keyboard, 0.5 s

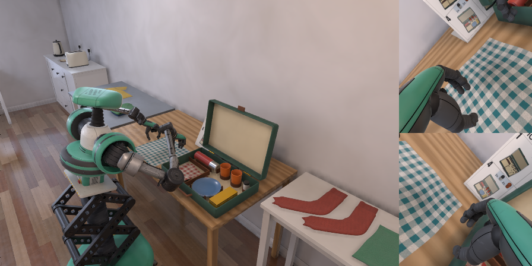R -149 877 1459, -1 100 1, 56 0 83, 43, tips 15 18 125, 24 76 126, 6 76 125, -10 40 66, -22 39 60. L -321 877 1605, 1 100 0, -92 1 -39, 44, tips 15 -17 124, 24 -76 125, 6 -76 125, -10 -40 66, -21 -39 60. Base. Camera 973, 0 47 88, 100 1 0

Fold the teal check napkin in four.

R> a35 f15 w46 e15 L> a15 f14 w75 k1 q14
